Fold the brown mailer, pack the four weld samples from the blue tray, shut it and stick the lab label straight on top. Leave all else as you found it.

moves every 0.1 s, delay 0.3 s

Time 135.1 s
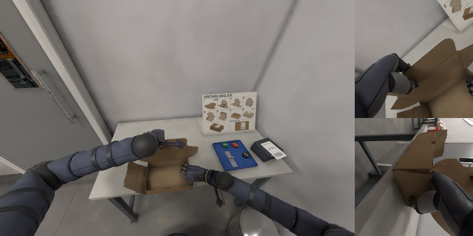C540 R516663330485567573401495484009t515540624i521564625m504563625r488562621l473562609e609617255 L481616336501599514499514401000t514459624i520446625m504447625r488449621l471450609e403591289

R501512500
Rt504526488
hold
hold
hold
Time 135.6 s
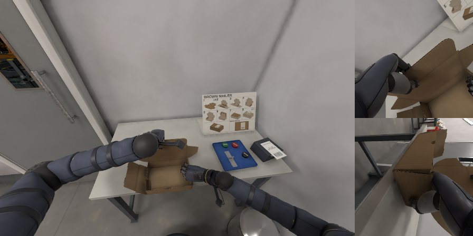C539 R515663331485567572401494485008t514540624i521563625m504563624r488562621l472561609e609617256 L481616336500599514499514401000t514459624i520446625m504447625r488449621l471450609e403591289

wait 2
R501510500
R501505500
R501501500
R501500500
hold
Re500500497
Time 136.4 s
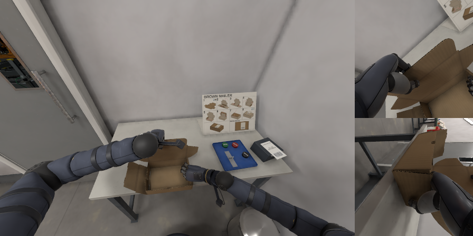C540 R516663330485568572401495485008t514540624i521563625m504563625r488562621l472561609e609617256 L481616336500599514499514401000t514459624i520446625m504447625r488449621l471450609e403591289

hold
hold
hold
R500502499t503522490i500491497m501497498
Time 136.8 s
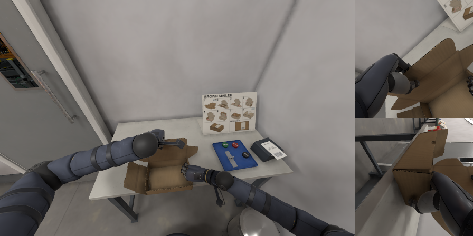C540 R516663330486568572401496485006t515541623i521562624m504562624r488562621l473561609e609617254 L481616336500599514499514401000t514459624i520446625m504447625r488449621l471450609e403591289

R500505499t502517493i500493498m501498499r500499500 Lt500475489i500520490m500503499l500501500
R500507499t501514494i500495498m500499499
R500508499t501512496i500496499m500499500
R500510500t501510496i500497499
R500512500i500498499m500500501
R501512500t502509497
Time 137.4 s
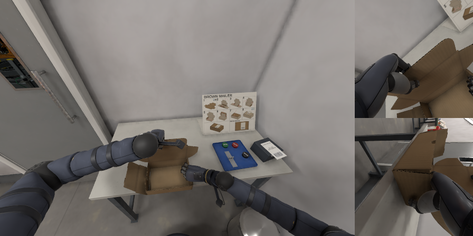C540 R516663330486567572401495485006t514540624i521562624m504562624r488562621l472561609e609618254 L481616336500599514499514401000t514459624i520446625m504447625r488449621l471450609e403591289

hold
Rt503508497i500498500m500500499
hold
Rt503508498
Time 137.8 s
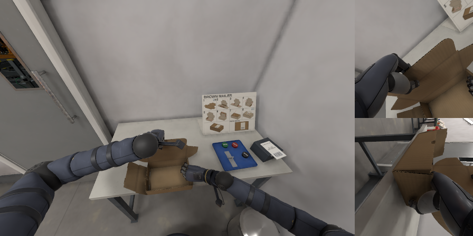C539 R515664331485568572401494485008t513539624i521562624m504562625r488562621l472561609e609618255 L480616336500599514499514401000t514459624i520446625m504447625r488449621l471450609e403591289

Rr499500500
hold
R501510500i500499500
R501505500t503508498
R501500500r501500500
R501499501
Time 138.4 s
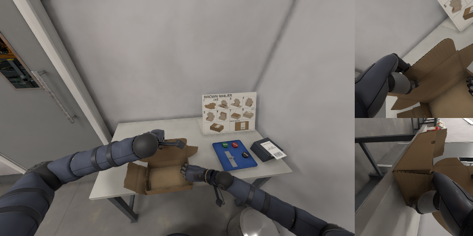C539 R515664331485568571401494485008t513539624i521561625m504562624r487562621l472561609e609617256 L480616336500599514499514401000t514459624i520446625m504447625r488449621l471450609e403591289

hold
R500500500t501506498i499497499
hold
Rt501509497i500496499m500499500r500499500
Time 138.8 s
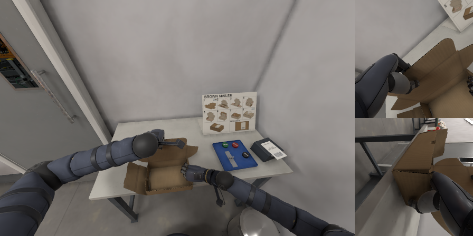C540 R516663330485568572401495484008t514540624i521562625m504563624r488562621l473561609e609617255 L480616336500599514499514401000t514459624i520446625m504447625r488449621l471450609e403591289

R500501501t502519492i500491497m500497499r500498499
R499502502501500501500t502520491m500496499
R499503503t502522490i499490496r500498499
R499503503t502524489i499489496m500496499
R499503503501500500500t503527486i499488495m500495498
Rr500498500
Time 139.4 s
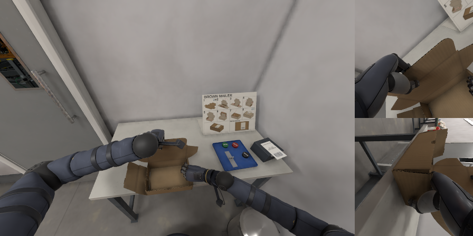C540 R516663330485567572401495485006t515540624i521561625m504562624r488562621l473561609e609618255 L480616336500599514499514401000t514459624i520446625m504447625r488449621l471450609e403591289

R499503503t502526487l500498500
Ri500489496r500497499
hold
Rl500499499
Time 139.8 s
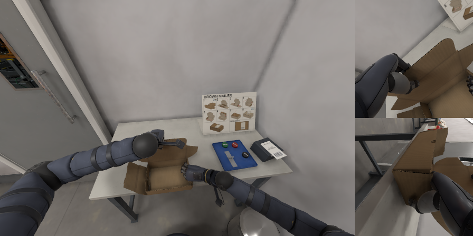C539 R516663331486567572401495485004t515541623i521560624m504561624r488562621l473562609e608618255 L480616336500599514499514401000t514459624i520446625m504447625r488449621l471450609e402591289

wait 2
R499504503
R499506503
R499508502
R499509502
R499511503t502526487i499490497
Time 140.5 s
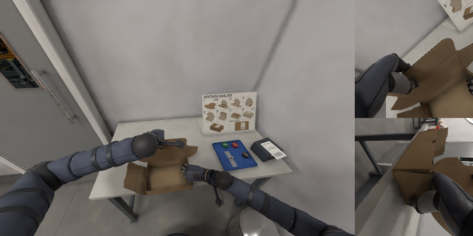C539 R515663331486567572401495485004t514541623i521560624m504561624r488561621l473562609e608618255 L480616336500599514499514401000t514459624i520446625m504447625r488449621l471450609e402591289

R499512503t505527487l500499500
hold
Ri500490496
hold
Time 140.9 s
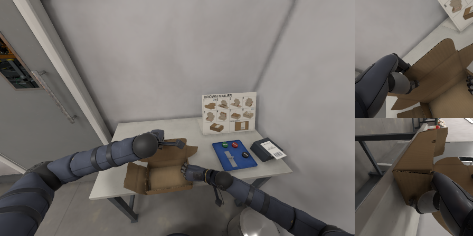C539 R515663331486568572401495485004t514541623i521559624m504561624r488561621l473562609e608618255 L480616336500599514499514401000t514459624i520446625m504447625r488449621l471450609e402591289

Lt501475489i500519491m501504498r500503498l502500500
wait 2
R500513503
R500514503
R500515502
R499517503
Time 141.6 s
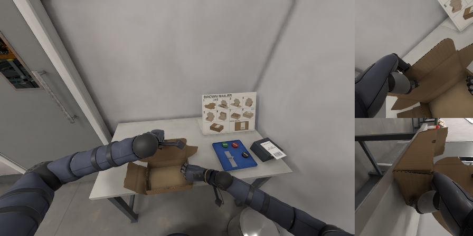C539 R515664331486568572401495486004t514541623i521559624m504560624r488561621l473562609e608618256 L480616336500599514499514401000t514459624i520446625m505447625r487449621l473450609e402591289

R499518503
R500519502r500498500
hold
hold
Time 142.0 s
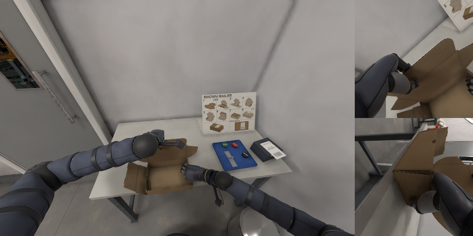C539 R515664332486568572401494486004t513541623i521559624m504560624r488561621l472562609e608618256 L480616336500599514499514401000t514459624i520446625m505447625r487449621l473450609e402591290

Lt502474488r500502499
hold
hold
hold
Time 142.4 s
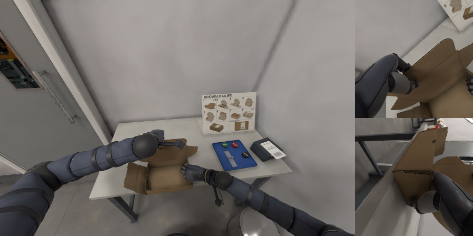C539 R515664332486568572401494486004t513541623i521559624m504560624r487561621l472562609e608618256 L480616336500599514499514401000t514459624i520446625m505447625r487449621l473450609e402591290

hold
hold
hold
Le504510497
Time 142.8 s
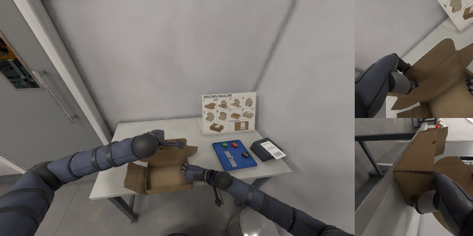C539 R515664332486568572401494486004t512541623i521559624m504560624r487561621l472562609e608618256 L480616336500599514499514401000t514459624i520446625m505447625r487449621l473450609e402591290

Le510526491
Le517537486
Le521540483
Le524539482
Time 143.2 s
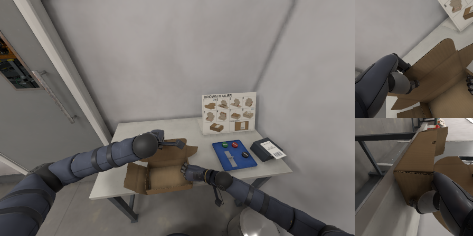C539 R515664332486568572401494486004t512541623i521559624m504560624r487561621l472562609e608618256 L480616336500599514499514401000t514459624i520446625m505447625r487449621l473450609e403593289

Le527537481
Le530534480
Le533532479
Le536529478
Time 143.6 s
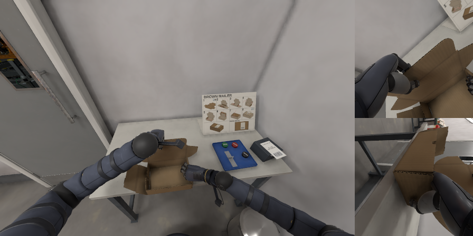C539 R515664332486568572401494486004t512541623i521559624m504560624r487561621l472562609e608618256 L480616336500599514499514401000t514459624i520446625m505447625r487449621l473450609e411608283

Le535525479
Le523515487
hold
hold
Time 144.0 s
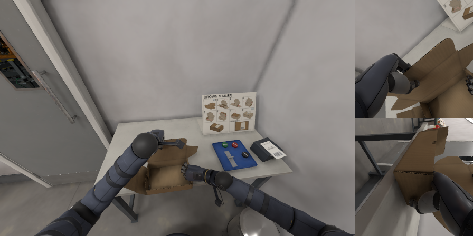C539 R515664332486568572401494486004t512541623i521559624m504561624r487561621l472562609e608618256 L480616336501599514499514401000t514459624i520446625m505447625r487449621l473450609e425622274

R499514503 L500504504t501478490i500517492
R500510503t506523489i499492497m501497499 L500503504t500491497i500507498m500502500r500501500e494496503
R499507503t506521491i499493498m500498499 L501502503t500501500i499500500m500499500r500499500e491494505
R499504503t505519492i500494498l500499500 L500502503t500502500i499498500m500498500r500498500l500498500e491494505
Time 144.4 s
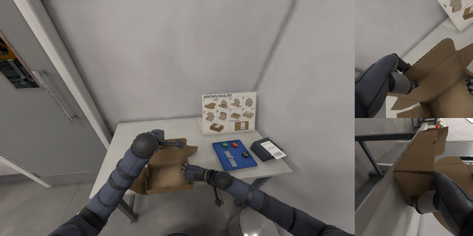C539 R515664332486568572401494486004t512541623i521559624m504561624r487561621l472562609e608618256 L480616336500599514499514401000t514459624i520446625m505447625r487449621l473450609e430625271

Rt505517493m500499499 L500500504t500503500i499497500m500497500r500496500l500496500e493494506
R499504502i500494498 L499498506t500503500i500496500m500496500r500495500l499495500e493493507
Rt504515494 L499497506500499500500t500510499i500490499m500490500r500489500l499489500e493492508
Ri500494498 L495497505t500517499i501486499m500482500r501486500l500483501e491492506
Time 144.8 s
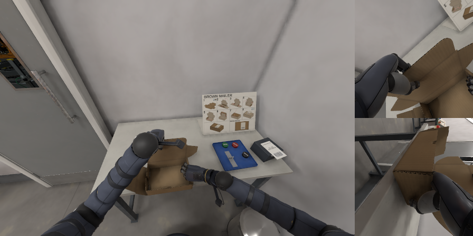C540 R515663331486568572401495485005t513541623i521560624m504562624r487562621l473562609e608618255 L480616336500599514499514401002t514461625i520444626m505445625r487448621l473449609e428623272

Rt504514495m500498500 L477495502t501518500i501484500m500486500r501482501l499482501e480495497
L457494497m500489500r501486501l500488501e468498487
L447495494500501500500l500490499e461499480
Ri499495498 L448497493500503499500l501494499e459498475
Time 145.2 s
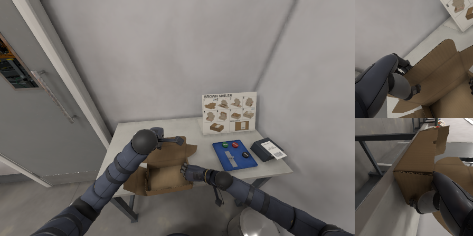C540 R515663331486567572401495485005t513541623i521560624m504562624r487562622l473562609e608618255 L479615338500599514500514401020t514470624i520435625m505435625r487437621l472438609e424620275

Rt503514495 L455501491503508498500
Rr500498499 L462505488506513498500
L470507486508515497500
L476508487508516497500
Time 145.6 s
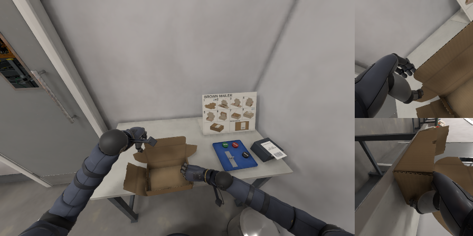C540 R515664331486567572401495485005t513541623i521560624m504562624r487562622l473562609e608618255 L457612335502599515497515401044t515483624i521424625m504424625r488423622l472422609e409619267

L479509487508517497500
L480510488508517496500
L480510488508516496500
Rt503513495 L480510488509516496500
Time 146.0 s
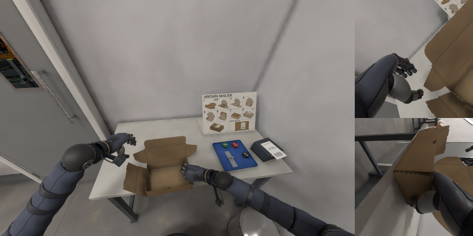C540 R515664331486567572401495485005t513541623i520561624m504562624r487562621l473562609e609618255 L445615330510596525475526407044t515483624i521424625m504424625r488423622l473421609e391618246

L481510488508517496500
Ri500495499m500498499 L481510489508517496500e479468471
L482511490507516496500e488478478
L484514491506516496500e499496485
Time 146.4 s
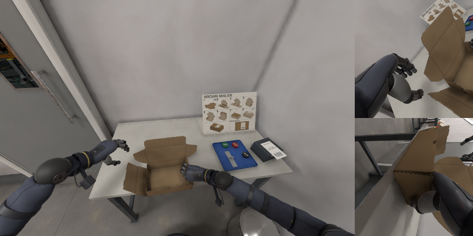C540 R515664331485567572401495485005t513541623i520561624m504562624r487562621l473562609e608618255 L438618325521593532457538418044t515483624i521424625m504424625r488423622l473421609e378608225

L487517493505517495500
L490519494505518494500
L493520494504518494500
L494520495503518494500
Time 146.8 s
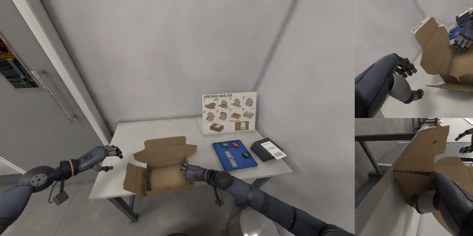C540 R515663331485567572401495485005t513541623i521561624m504562624r487562621l473562609e608618255 L429624319536587534440550438044t515483624i521424625m504424625r488423622l473421609e373599215

L494522496503518495500
L494522496503518495500
L495522496503518494500
L495522496502518494500
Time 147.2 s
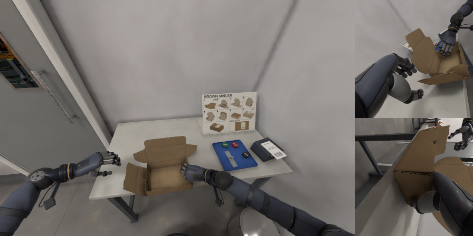C540 R515663331485567572401495485005t513541623i521561624m504562624r487562621l473562609e608618255 L427632316552581528431559459044t515483624i521424625m504424625r488423622l473421609e380609217

L495522496502518495500
L495521497502516496500
L497513499501510497500
L499505500
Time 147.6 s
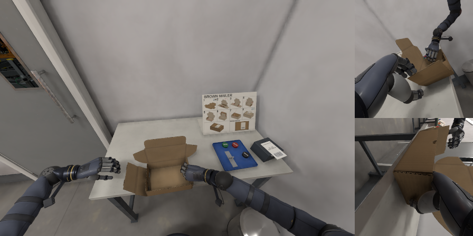C540 R515663331486567572401495485005t513541623i521561624m504562624r487562621l473562609e608618255 L425641314565574516428567481044t515483624i521424625m504424625r488423622l473421609e384615227

L500501500500501501500
hold
L501501501500500500500
L507509501500500498500
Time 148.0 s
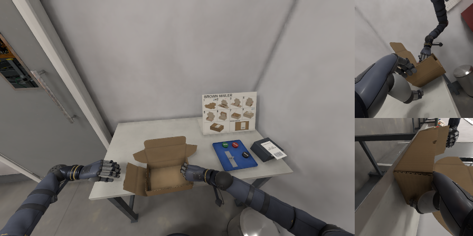C540 R515663331485567572401495485005t513541623i521561624m504562624r487562621l473562609e608618255 L424646313569572509429570491044t515483624i521424625m504424625r488423622l473421609e387617235

L513517502500500496500
L520513503500500496500
Ri500494498 L524504504500500497500
L526499504500500497500e508506499
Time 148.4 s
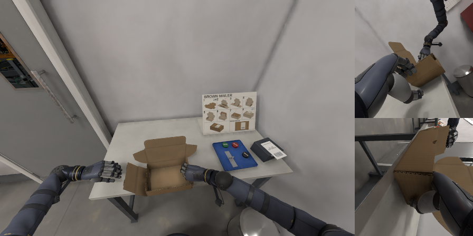C540 R515663331485567572401495485005t513541623i521561624m504562624r487562621l473562609e608618255 L426648313571570509430571492044t515483624i521424625m504424625r488423622l473421609e388617235

L526498504501499496500e508506499
L526497504501499496500
L527497503500500496500
L526497504500500496500
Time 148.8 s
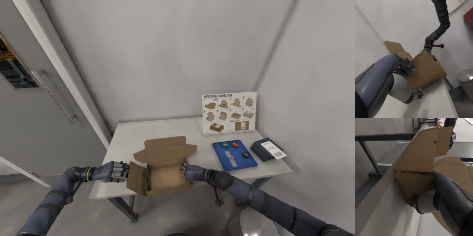C540 R515663331485567572401495485005t513541623i521561624m504562624r487562621l473562609e608618255 L436650314574566509434575492044t515483624i521424625m504424625r488423622l473421609e393621236

L527497504501500496500m499498501
L527498504
L527500504500500502500
L526501504499500508500m500498501
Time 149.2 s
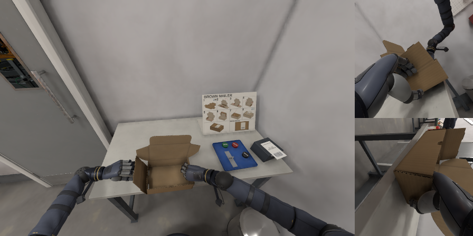C540 R516664331485567573401495485005t513541623i521561624m504561624r487561621l472561609e608618255 L448648316578562510439579492043t515483624i521424625m505425625r488423622l473421609e397625236

L525503503498500513500
R497502499i500497499 L522506503497500517500i501497500m500495501
R495502499499500501500t505518494 L521508502497501520500i501495501e489492508
L518508501497501521500i501492502m500491502
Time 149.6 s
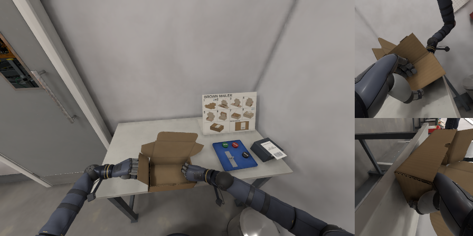C540 R516664332486566573401495485007t512538624i521559624m504560624r487560621l472561609e609618255 L457648317576564510436577492041t515483624i520427625m504427625r488423622l473421609e401627237

L518511498496502522500i501491502m500489502
L520514498495502523500i501490502m500486503r500498500
L521517498495502523500i501488501m501483503
L520524498496503521500i501487501m501479503r499496501
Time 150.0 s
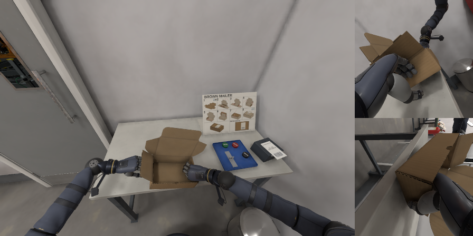C539 R518664332485567573401495484009t512535625i521558623m504560624r487560621l472561609e611615257 L460648319556582509419557489037t515483624i521429624m504432624r488425621l473421609e396623239

L519531496496504520500i501486501m501477503r499494501
Rt505526492 L518532496495504521500i501486501m501474503
L517527495495504519500m501473503r500492501
R501502502500500500500 L502497502500500498500t500497500i501494500m502478501r500499500l500502500
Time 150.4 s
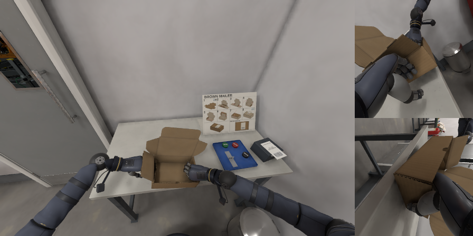C539 R520664332484567573402495483015t512528626i521557623m504560624r487560621l472561609e613614258 L460653320534594507407534486037t515483624i521428625m504435623r487428621l473421609e393620243

Li500499500r501504500
L504497503t500498500i500501500
Rm500501500 Li499506500m500487500r500503500
Li499506500m500486501
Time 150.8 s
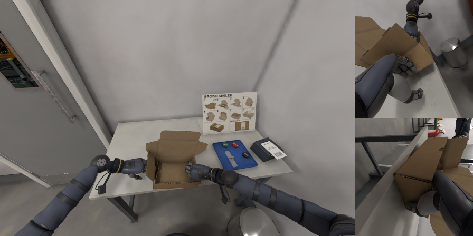C540 R522664332483567572402495481010t512534625i521557623m504560624r487560621l472561609e615610259 L457655319534594508408534483047t515481624i522417626m505421626r487421622l473422609e391619242

R487501498499501502500 L509508498498503508500i499506500
R475501495499502502500 L518520495496506518500m499486502
R471501494499502502500 L522525494497506522500
R475501494 L524520494503505519500
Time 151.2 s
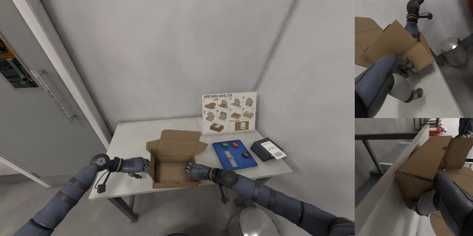C540 R522664333485567573402496483011t512533625i521557623m504561623r487560621l472561609e614612258 L458655320530595507406531484042t515480624i521423626m505424625r487425622l473423609e391619243

R501501502500500500500 L501500502500500499500t500497500i500503500m501475502r501501499l500503500
R502501502 L501498501496500496500m501474502
Lm501479499
L506502499499503505500m500488498
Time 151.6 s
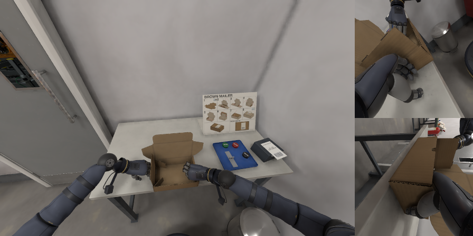C540 R519664332484567572402494483025t510519626i521557623m504561624r487560621l472561609e612614257 L457662319511599508402512485033t515480624i521426626m503438626r487429622l473423609e392618246

Lm500489498
Lm500492499
Lm500493499
Lm499494499
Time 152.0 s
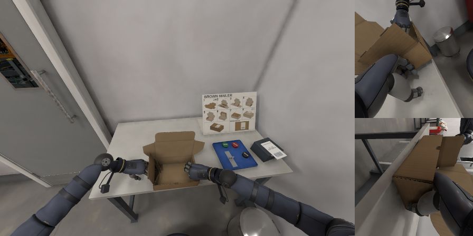C540 R521664333486567573401497484016t511528626i521557623m504561624r487560621l472561609e613613257 L456661319516599506403517484038t515478624i521429626m504421627r488428621l473426609e391617245

Lm499495499
Lm499496500
Lm499496500
R491501497 L508503500501501504500
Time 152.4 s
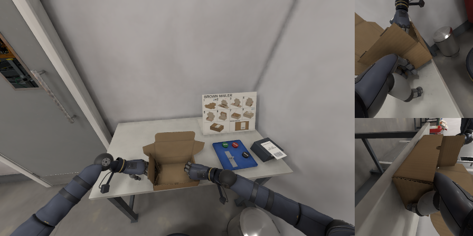C540 R521664333487567573401497485016t511528626i521557623m504561624r487560621l472561609e612614257 L455661319516599506403516484036t515477624i521429626m504423625r488428621l473426609e390617245

R482501494499500503500 L518506499510503511500m500494500
R474501491 L528508497519504517500
R476501491 L528505498522504513500
R479501493499500503500 L526504497520505508500m500476503r500495501e509511488
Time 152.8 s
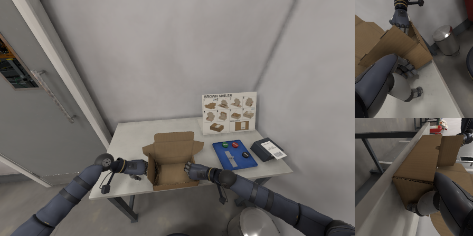C540 R520664333487567573401497485018t511526626i521557623m504561624r487560621l472561609e612614257 L456661319513599509402514485033t515477624i521429626m504431625r488428621l473426609e390617245

R500501502500501499500 L499500500495500500500t500498500i500502500m500476505r500495501l500503500
Lm500473505
L502500504m501475503
Lm501481501r500501500
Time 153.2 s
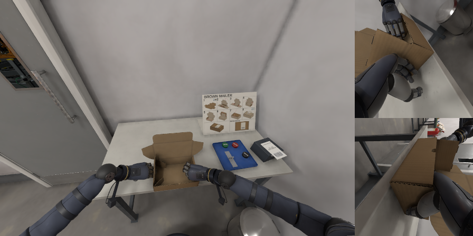C539 R519664332483567572402494483025t509518626i521557623m504561624r487560621l472561609e612614258 L457662321502593536401507487025t515477624i521429626m504445622r488433621l473426609e389618239

hold
L507501500499501503500
Lm500486500
R493500497499499502500 Lm500488500
